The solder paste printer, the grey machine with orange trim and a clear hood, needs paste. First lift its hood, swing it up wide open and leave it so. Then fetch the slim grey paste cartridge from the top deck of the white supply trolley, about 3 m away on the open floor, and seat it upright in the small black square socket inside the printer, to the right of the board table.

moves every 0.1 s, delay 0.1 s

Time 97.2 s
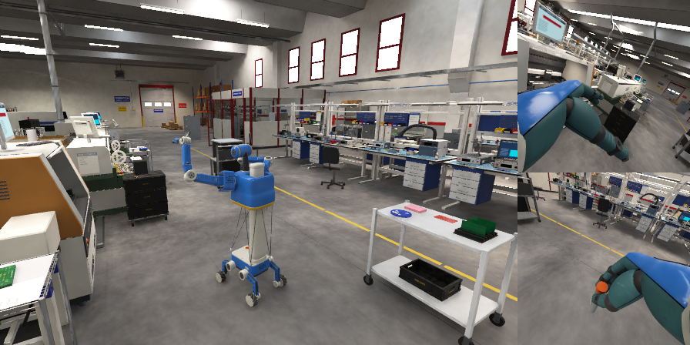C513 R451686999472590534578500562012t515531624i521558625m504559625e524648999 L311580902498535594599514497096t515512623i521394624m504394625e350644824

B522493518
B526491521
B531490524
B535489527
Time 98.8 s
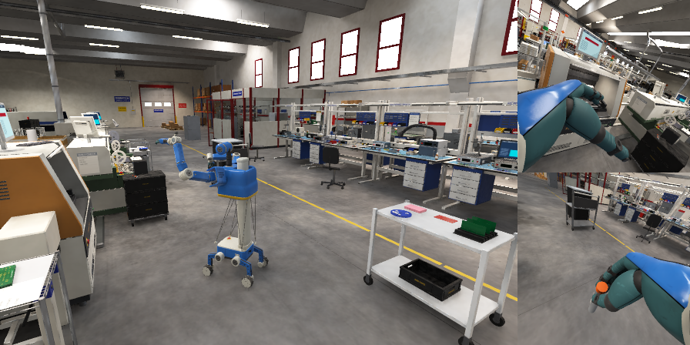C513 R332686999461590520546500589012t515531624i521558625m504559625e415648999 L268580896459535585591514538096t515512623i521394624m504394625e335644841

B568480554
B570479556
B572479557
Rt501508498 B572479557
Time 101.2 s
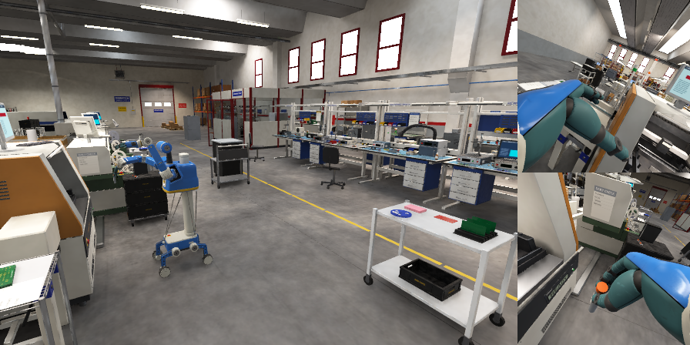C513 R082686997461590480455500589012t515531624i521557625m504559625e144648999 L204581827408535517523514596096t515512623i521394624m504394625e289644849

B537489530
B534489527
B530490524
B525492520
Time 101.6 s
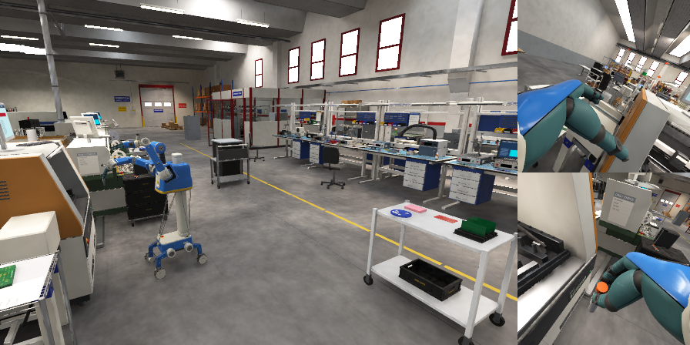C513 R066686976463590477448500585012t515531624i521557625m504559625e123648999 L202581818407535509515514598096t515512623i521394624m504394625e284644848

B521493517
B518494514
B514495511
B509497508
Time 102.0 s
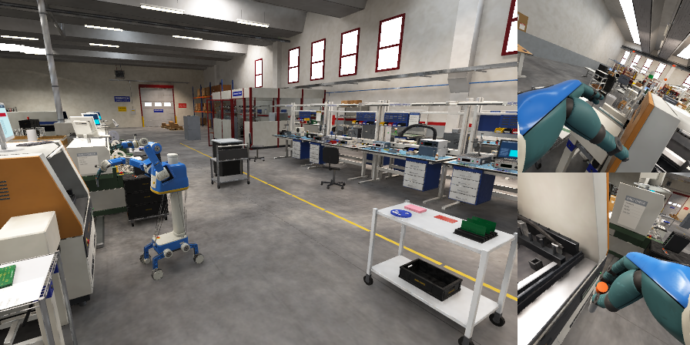C513 R057686965464590475444500583012t515531624i521557625m504559625e113648999 L201581813406535505510514598096t515512623i521394624m504394625e282644847

B505498504
hold
hold
hold
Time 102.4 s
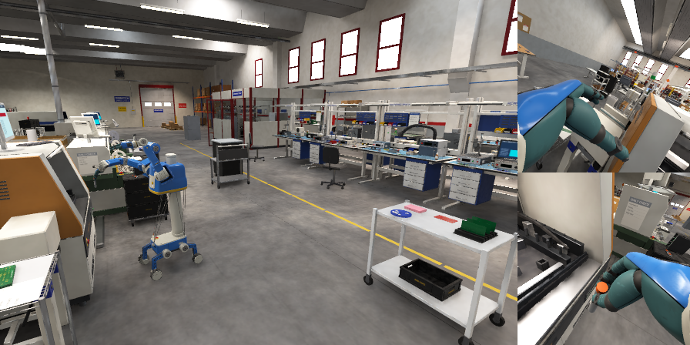C513 R056686962464590475443500582012t515531624i521557625m504559625e111648999 L201581812406535504509514599096t515512623i521394624m504394625e282644847

hold
hold
hold
hold
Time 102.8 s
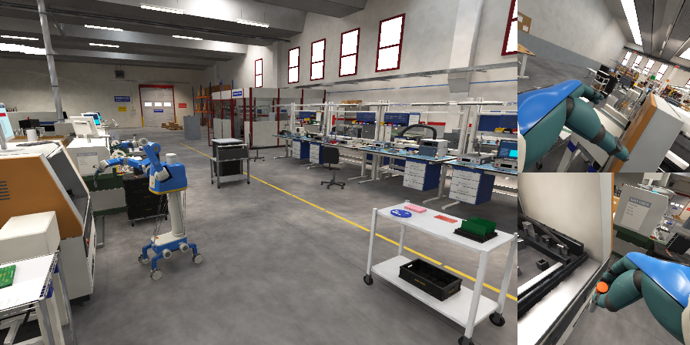C513 R056686962464590475443500582012t515531624i521557625m504559625e111648999 L201581812406535504509514599096t515512623i521394624m504394625e282644847

hold
B502500500
B510499500
B522497499
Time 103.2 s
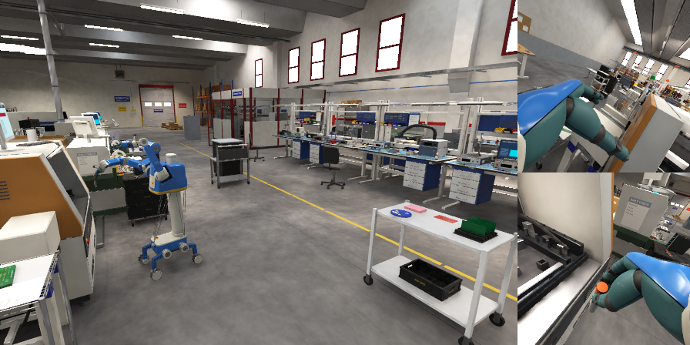C513 R055685962464590475443500582012t515531624i521557625m504559625e110648999 L201580812406534504509514599096t515512623i521394624m504394625e281644846

B535496499
B547495499
B555494498
B561493498
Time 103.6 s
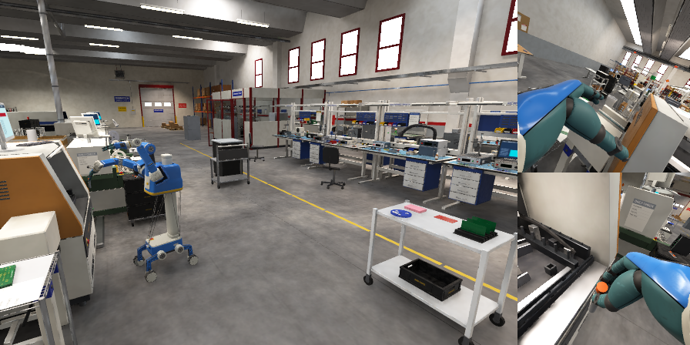C513 R039686951464590475443500582012t515531624i521557625m504559625e094648999 L184581801406535504509514599096t515512623i521394624m504394625e264644835

B563492498
B562492498
B557493498
B551495499
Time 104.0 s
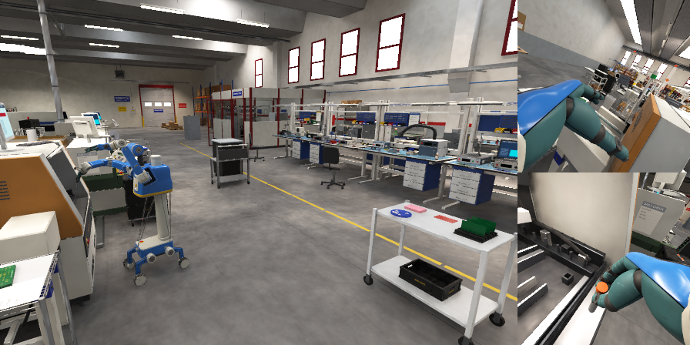C513 R016686938464590475444500583012t515531624i521557625m504559625e072648999 L159581787406535505510514599096t515512623i521394624m504394625e241644821

B542496499
B529497499
B517498499
hold
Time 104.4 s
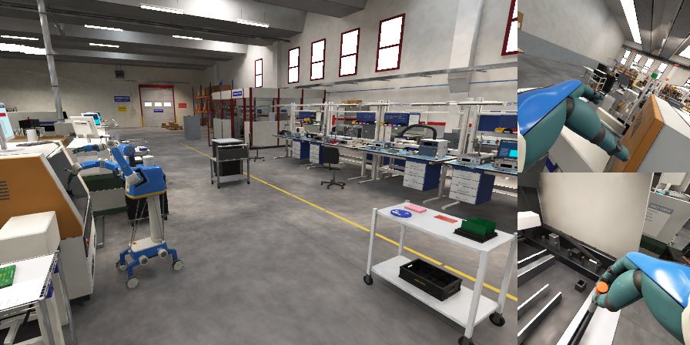C513 R004687931464590476444500583012t515531624i521557625m504559625e061648999 L147581779407535505510514599096t515512623i521394624m504394625e230644813

hold
hold
hold
hold
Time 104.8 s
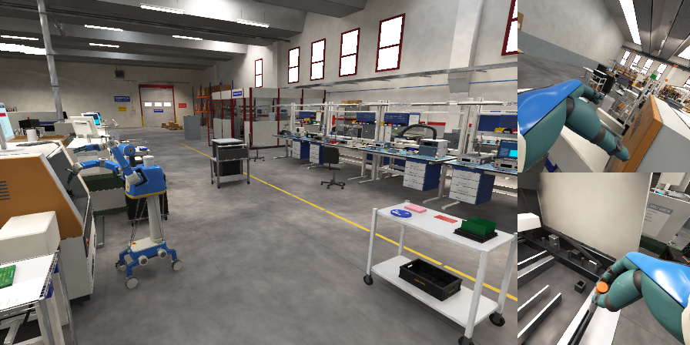C513 R005686932463590475444500583012t515531624i521557625m504559625e061648999 L149580780406535505510514598096t515512623i521394624m504394625e230644813

hold
hold
hold
R495501504500501500500
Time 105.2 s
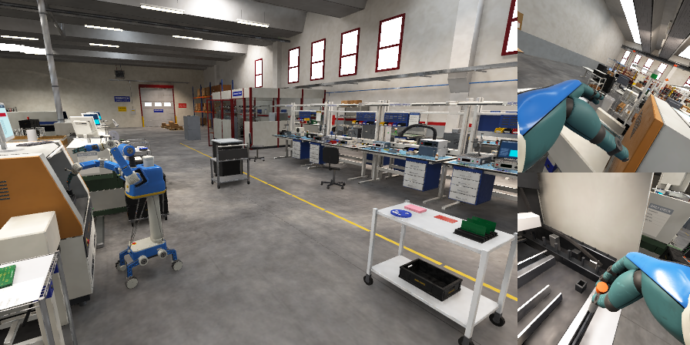C513 R005686931464590475444500583012t515531624i521557625m504559625e061648999 L148581779406535505510514598096t515512623i521394624m504394625e229644813

R486505505500502500500
R475511508501504500500
R468514511501505500500
R461517514501506499500t500508498
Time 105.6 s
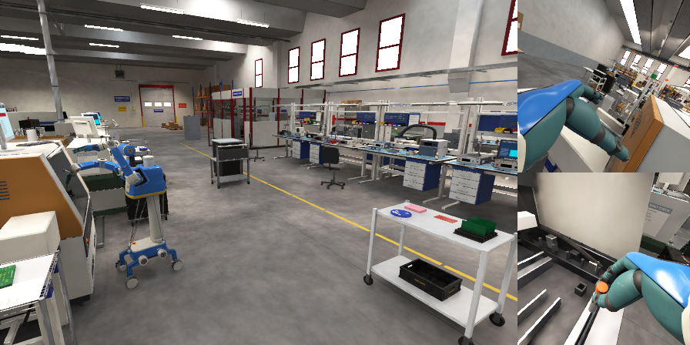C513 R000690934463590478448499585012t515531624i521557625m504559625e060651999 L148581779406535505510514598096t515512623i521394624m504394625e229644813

R457518515501507499500
R456520515500507500500t501510498i499492497
R459521513500507500500t501512497i499491496m500497499
R466522512501505500500t502513497
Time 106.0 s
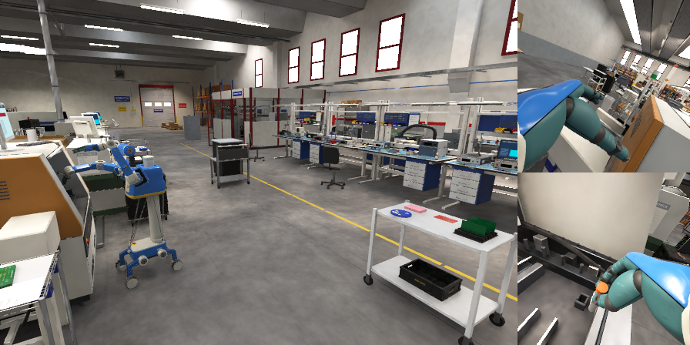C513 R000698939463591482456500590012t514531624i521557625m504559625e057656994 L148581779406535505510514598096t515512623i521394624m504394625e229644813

R473521509501503501500
R481522507500502501500e496509488
R486522506
R491518504t502511497i500491497
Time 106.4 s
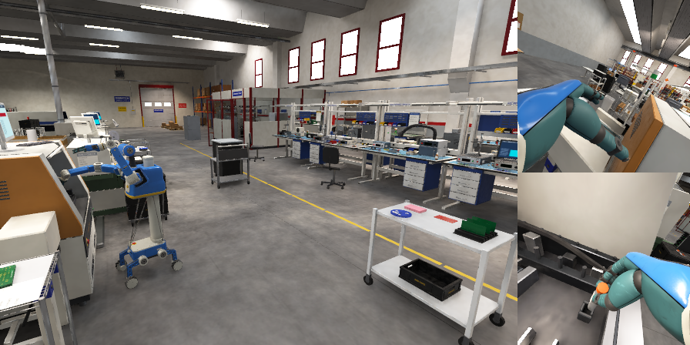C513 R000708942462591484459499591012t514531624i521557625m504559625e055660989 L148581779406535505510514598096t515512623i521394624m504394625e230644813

R494513503t502509497i500492497m500498499
R497506501t502508498i499493498
hold
Ri499493498
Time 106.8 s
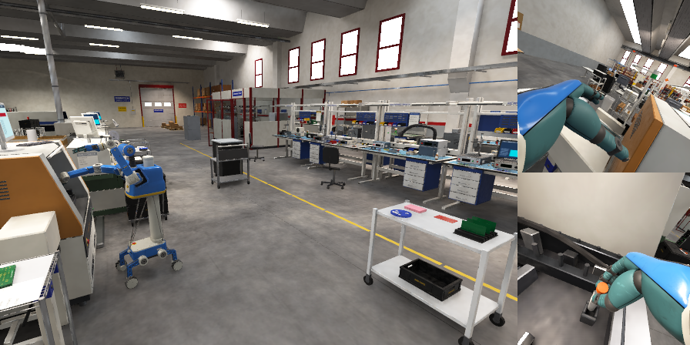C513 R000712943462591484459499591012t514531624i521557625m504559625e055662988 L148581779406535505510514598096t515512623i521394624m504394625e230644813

hold
hold
hold
R501501501
R501503502500500499500
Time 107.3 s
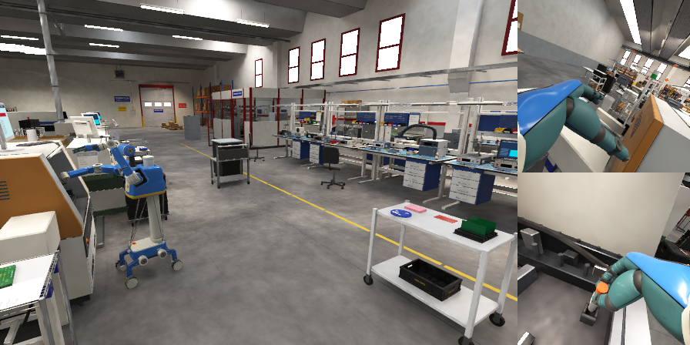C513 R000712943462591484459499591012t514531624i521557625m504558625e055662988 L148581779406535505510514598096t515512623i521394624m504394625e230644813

R501505502
R500505502500500499500
R500506501
R501506500
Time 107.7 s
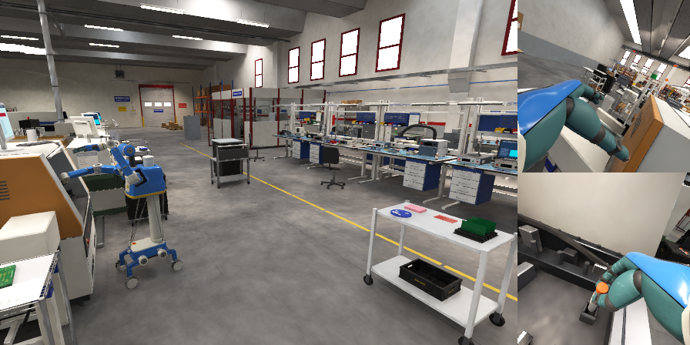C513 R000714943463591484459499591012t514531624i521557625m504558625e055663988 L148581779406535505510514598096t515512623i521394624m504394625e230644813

R501507500
R501509501t502510497
R500509502t501512497i499492497
Rt501513497m501498500
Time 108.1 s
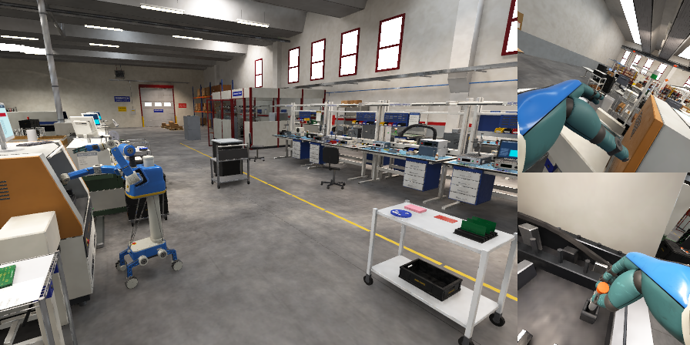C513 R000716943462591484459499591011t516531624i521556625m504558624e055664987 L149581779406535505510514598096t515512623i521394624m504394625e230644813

hold
hold
Rt500513496m500497499
R499503501500500499500
R499500501
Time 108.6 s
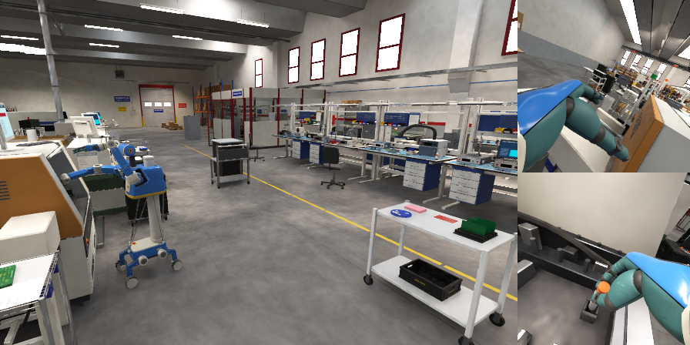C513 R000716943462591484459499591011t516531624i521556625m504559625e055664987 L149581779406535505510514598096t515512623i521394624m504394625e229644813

R500497501
R501494500
R502493500t500510497i500494498
R502493499t500508498i500495498m500497499
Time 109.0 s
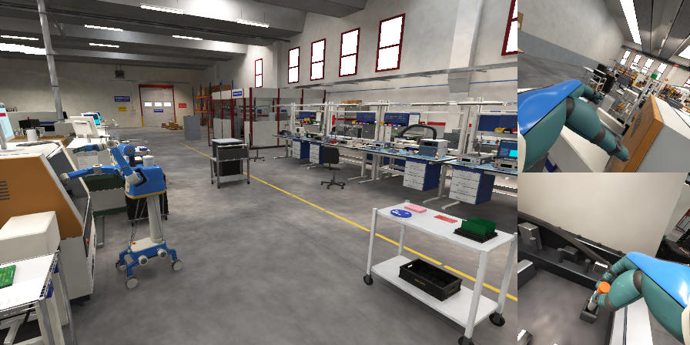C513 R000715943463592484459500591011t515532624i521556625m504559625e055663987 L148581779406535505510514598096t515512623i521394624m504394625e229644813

R502495499
hold
hold
hold
R500499501500500498500
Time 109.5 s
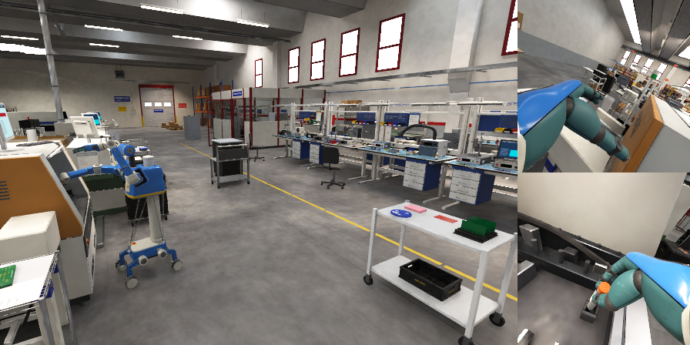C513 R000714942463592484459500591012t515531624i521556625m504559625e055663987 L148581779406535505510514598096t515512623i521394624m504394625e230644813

R499499501500500496500
R499499501500500495500
R499499500500500495500
R499501501
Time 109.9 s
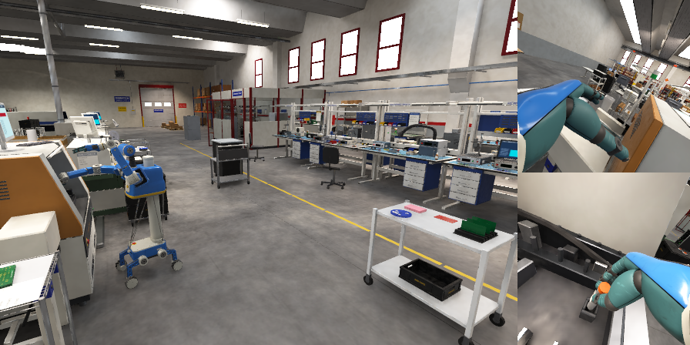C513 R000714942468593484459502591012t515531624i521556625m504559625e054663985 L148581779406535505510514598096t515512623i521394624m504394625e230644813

R500504501
R501507501
R501508501
R501505501
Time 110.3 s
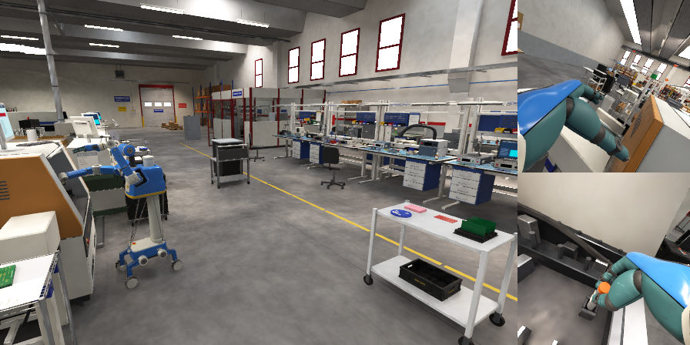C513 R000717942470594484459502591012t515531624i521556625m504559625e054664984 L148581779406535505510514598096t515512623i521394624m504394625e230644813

hold
hold
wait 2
R501504501
R501510501
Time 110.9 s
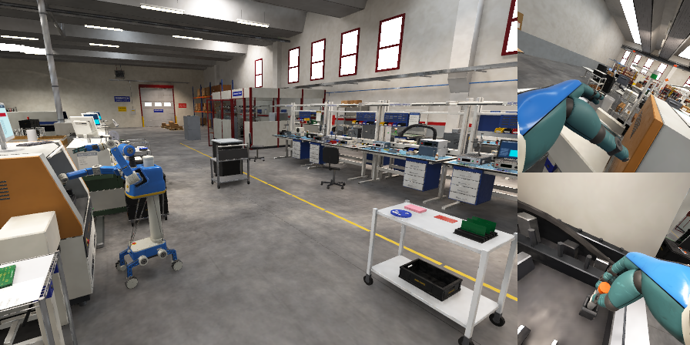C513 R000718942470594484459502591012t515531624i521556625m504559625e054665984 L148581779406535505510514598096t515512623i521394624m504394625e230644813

R501515500
R500515501
R500514501500500500500e499504495
R501511501
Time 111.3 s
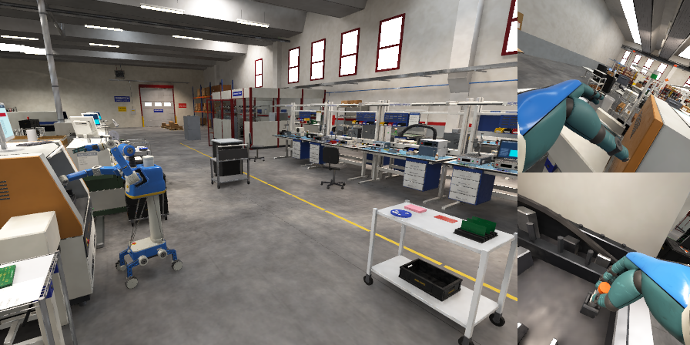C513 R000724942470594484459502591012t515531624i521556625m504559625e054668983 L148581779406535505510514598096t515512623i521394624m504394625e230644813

hold
R501501500
Rt500510497m501496498
Rt500509498 L500499501
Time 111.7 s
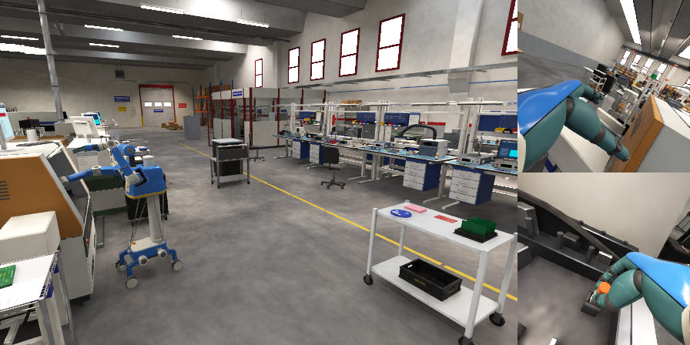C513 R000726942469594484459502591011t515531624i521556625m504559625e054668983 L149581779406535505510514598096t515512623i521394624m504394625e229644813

Rt500510497
Rt500505499i500497499m500498499
Rt500501500i500500501m499500500
Rt500498500i500502500m500502500
Rt500496500i500504500m500504500
Rt500490499i500513499m500511500
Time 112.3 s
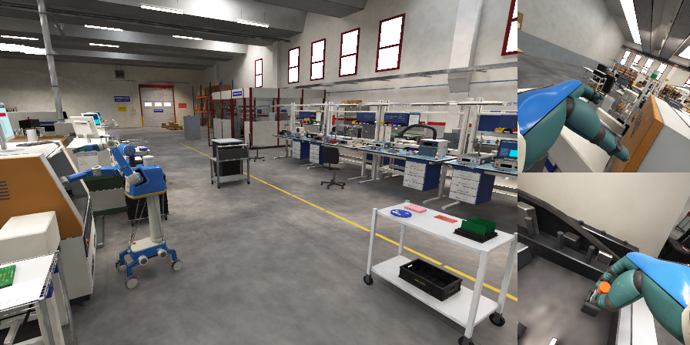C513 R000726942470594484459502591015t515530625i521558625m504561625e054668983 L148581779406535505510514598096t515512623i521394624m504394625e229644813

Rt500489500i500515500m500513500
Rt500493500m500509500
Rt500498500
hold
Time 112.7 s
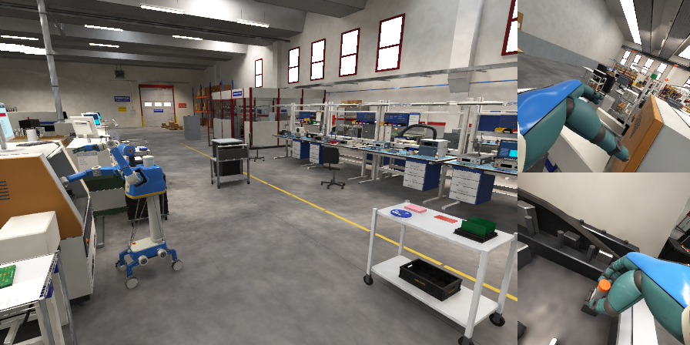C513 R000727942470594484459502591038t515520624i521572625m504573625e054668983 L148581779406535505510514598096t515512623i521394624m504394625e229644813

hold
R502494501t500489500i500511500m500511500
R504487502
R508476504
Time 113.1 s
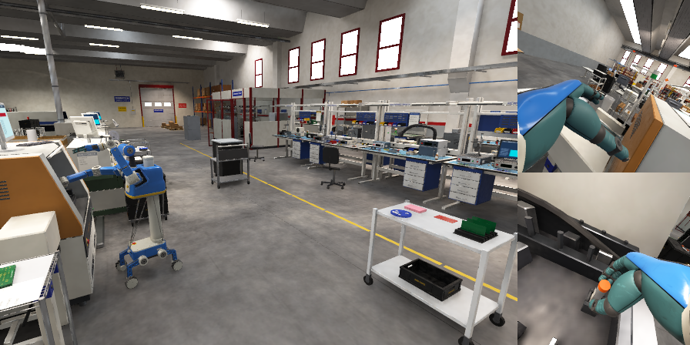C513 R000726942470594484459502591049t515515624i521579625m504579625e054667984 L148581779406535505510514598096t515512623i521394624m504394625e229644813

R512467507
R520461512
R530463518
R538467522
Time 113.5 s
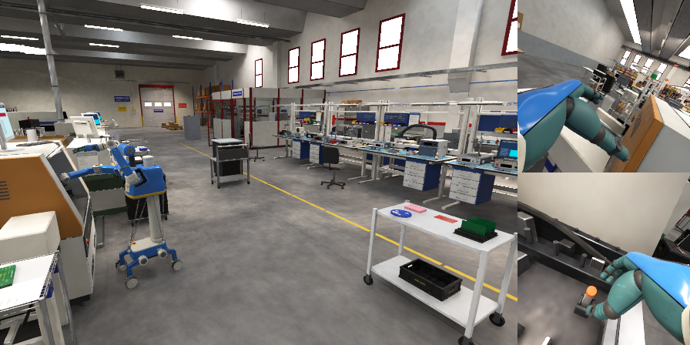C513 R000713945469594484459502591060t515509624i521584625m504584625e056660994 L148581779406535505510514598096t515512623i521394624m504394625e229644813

R542471525
R545474526e520477539
R545475526e522476536
R542476523
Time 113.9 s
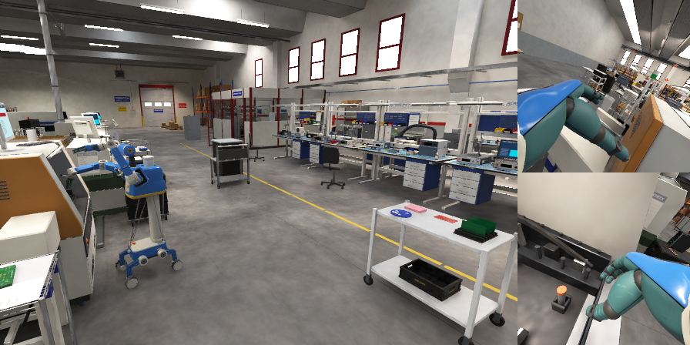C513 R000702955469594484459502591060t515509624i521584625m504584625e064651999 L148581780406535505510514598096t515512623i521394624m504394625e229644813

R537479520
R529484516
R520489512
R511493507
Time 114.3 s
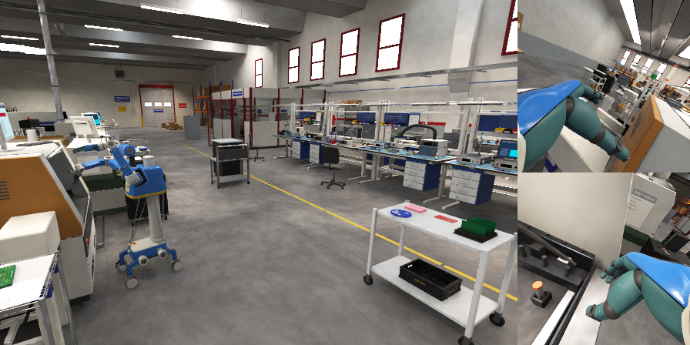C513 R003695962469594484459502591060t515509624i521584625m504584625e071646999 L148581780406535505510514598096t515512623i521394624m504394625e229644813

hold
R502498501
hold
hold
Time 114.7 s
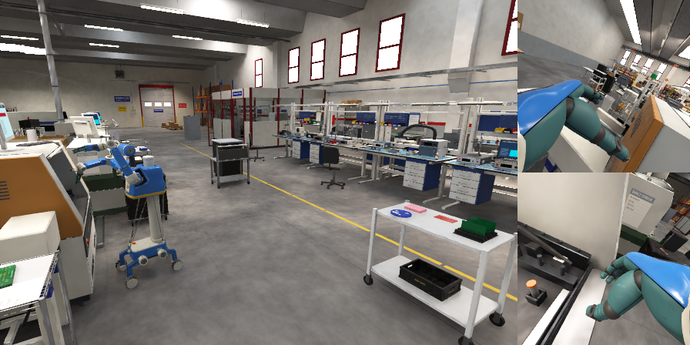C513 R005694963470594484459502591060t515509624i521584625m504584625e072645999 L148581779406535505510514598096t515512623i521394624m504394625e229644813

hold
hold
hold
hold
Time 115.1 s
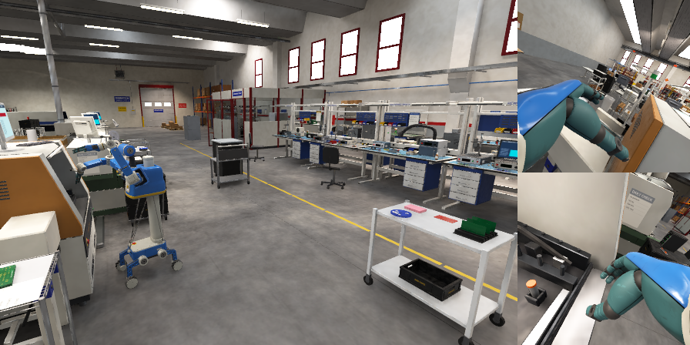C513 R005694963470594484459502591060t515509624i521584625m504584625e072645999 L148581779406535505510514598096t515512623i521394624m504394625e229644813

hold
hold
hold
hold
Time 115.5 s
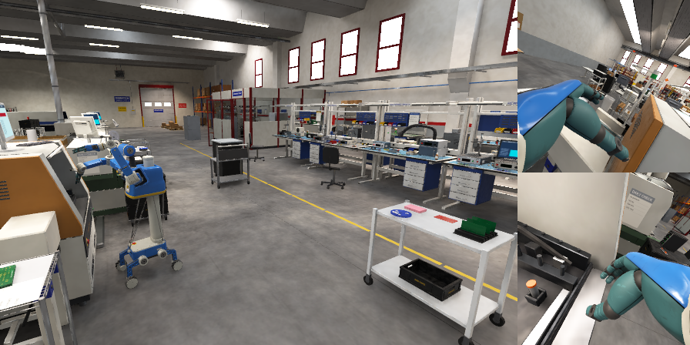C513 R005694963470594484459502591060t515509624i521584625m504584625e072645999 L148581779406535505510514598096t515512623i521394624m504394625e229644813

done
